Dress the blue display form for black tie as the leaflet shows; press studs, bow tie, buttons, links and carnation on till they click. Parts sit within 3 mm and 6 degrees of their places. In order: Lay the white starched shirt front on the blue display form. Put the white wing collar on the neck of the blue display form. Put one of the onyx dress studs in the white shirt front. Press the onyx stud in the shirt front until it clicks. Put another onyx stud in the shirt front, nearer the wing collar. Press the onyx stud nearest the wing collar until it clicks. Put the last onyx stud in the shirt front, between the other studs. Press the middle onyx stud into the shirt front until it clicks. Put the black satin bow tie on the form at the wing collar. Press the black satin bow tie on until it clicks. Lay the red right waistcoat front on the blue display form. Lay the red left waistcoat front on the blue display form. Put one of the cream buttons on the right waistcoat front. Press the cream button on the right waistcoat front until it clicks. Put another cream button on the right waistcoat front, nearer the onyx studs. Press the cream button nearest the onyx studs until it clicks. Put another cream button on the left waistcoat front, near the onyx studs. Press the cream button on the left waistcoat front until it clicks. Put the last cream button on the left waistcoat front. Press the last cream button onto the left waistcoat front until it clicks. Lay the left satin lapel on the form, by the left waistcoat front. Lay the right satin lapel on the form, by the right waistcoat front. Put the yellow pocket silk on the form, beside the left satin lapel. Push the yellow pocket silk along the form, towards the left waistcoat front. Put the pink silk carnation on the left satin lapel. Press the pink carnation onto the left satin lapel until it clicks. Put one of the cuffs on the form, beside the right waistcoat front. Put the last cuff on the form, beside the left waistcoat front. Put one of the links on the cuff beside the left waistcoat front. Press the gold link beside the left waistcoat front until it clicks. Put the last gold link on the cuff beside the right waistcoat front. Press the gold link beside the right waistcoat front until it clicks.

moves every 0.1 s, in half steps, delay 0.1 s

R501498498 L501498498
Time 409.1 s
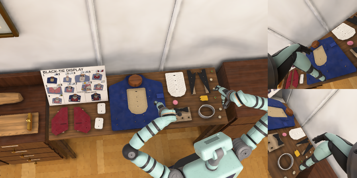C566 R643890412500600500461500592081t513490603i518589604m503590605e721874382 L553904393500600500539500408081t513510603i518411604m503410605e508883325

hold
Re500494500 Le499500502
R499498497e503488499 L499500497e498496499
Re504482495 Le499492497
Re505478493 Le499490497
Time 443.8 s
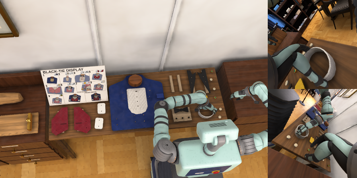C566 R687939428500600500401500510017t513519604i513560605m505536562e742901363 L646967415499600500403499523081t514521598i518403599m503402600e556911400

L479452506500488498500t498493503i499512505m501507502
L466444512500478500500
L454438519498470500500
L447444520498466500500
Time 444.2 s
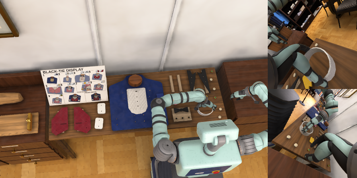C566 R687939428500600500401500510017t513519604i513560605m505536562e742901363 L642958417500600501401500514081t513521598i518403600m503402601e550904402

L447460520500464500500e448454500
L447478520500464500500
L447490520500464500500
L447496522498464500500
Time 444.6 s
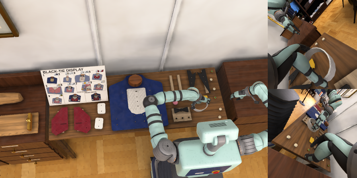C566 R687939428500600500401500510017t513519604i513560605m505536562e742901363 L629949423500600500401500483081t513521598i518403600m503402601e537895402

L447496522498464500500
L445498522500464502500
L445498520500464502500t499494502
L445498520500464500500
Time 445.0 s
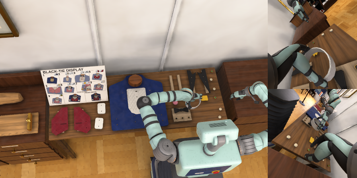C566 R687939428500600500401500510017t513519604i513560605m505536562e742901363 L619949428500600500409500460081t513521598i518403600m503402601e528892399

L447498520500464500500
L447498522500464500500
L447498522500464500500
L445496520500462502500
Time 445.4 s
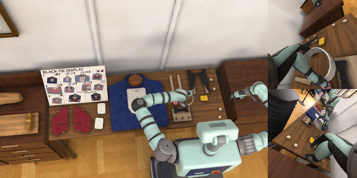C566 R687939428500600500401500510017t513519604i513560605m505536562e742901363 L607949433501600499423500436081t514521598i518403600m503402601e520891396

L445496520500462502500
L447498520500464500500
L447498522502464500500
L447498522502464502500t497495502i499512504
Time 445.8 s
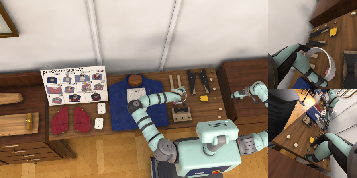C566 R687939428500600500401500510017t513519604i513560605m505536562e742901363 L594949438501600499448500415081t514521598i518402600m503402601e514890393

L447498520500464502500
L447496520500464500500
L445496522500464500500
L458498515500472500500
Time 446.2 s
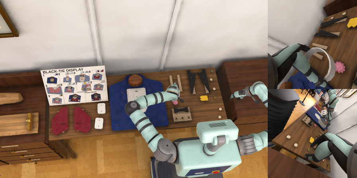C566 R687939428500600500401500510017t513519604i513560605m505536562e742901363 L583949444501600499473500404081t512521598i518403600m503402601e510889390

L479498506
hold
Lt499496501i499512504m502508502
hold
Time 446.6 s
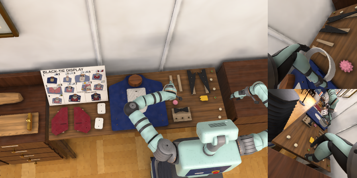C566 R687939428500600500401500510017t513519604i513560605m505536562e742901363 L579949445501600499482500402081t512521598i518403600m503402601e509889389

hold
L477498507500484500500
L454498517500468500500
L445498520500462500500
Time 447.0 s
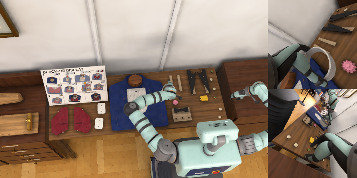C566 R687939428500600500401500510017t513519604i513560605m505536562e742901363 L577949446501600499487499401081t513521598i518403600m504402601e508889389

L445496522500462502500
L445496522500464502500
L447496522502464500500
L447498520502464500500e502492502
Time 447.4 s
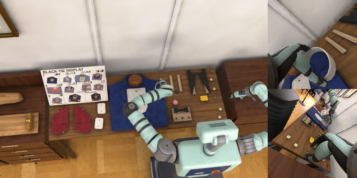C566 R687939428500600500401500510017t513519604i513560605m505536562e742901363 L565949451500600499515499401081t513521598i518403600m504402601e507888388

L445498520500464502500
L447496522500464502500
L447496522500464500500
L447498520500464500500
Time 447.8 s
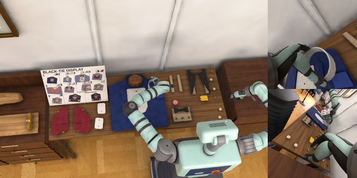C566 R687939428500600500401500510017t513519604i513560605m505536562e742901363 L552949457501600499545499411081t513521598i518403600m504402601e507887388

L447498520502464500500
L447496520502464502500
L447496520500462502500
L447498522500462500500
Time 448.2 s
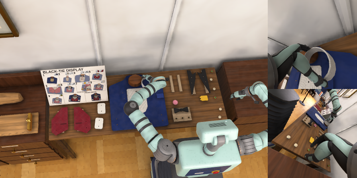C566 R687939428500600500401500510017t513519604i513560605m505536562e742901363 L540949462501600499568499427081t513521598i518403600m504402601e508887389

L447498522502464500500
L445496520502464502500
L447496520500464502500
L452498519500468500500
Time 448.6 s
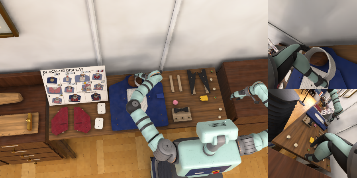C566 R687939428500600500401500510017t513519604i513560605m505536562e742901363 L529949468501600499586499449081t513521598i518403600m504402601e512887391

L456498517502470500500
L460496513502474502500t499497501i498513504m500509502
L469496510500478502500
L477500507500484500500
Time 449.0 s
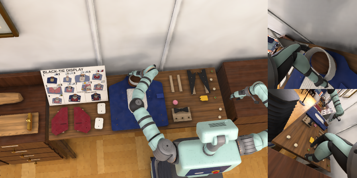C566 R687939428500600500401500510017t513519604i513560605m505536562e742901363 L519949472501600499595499469081t514521598i518403600m504402601e517889394

L488504503502492500500
L494504499
hold
L498498498500498500500
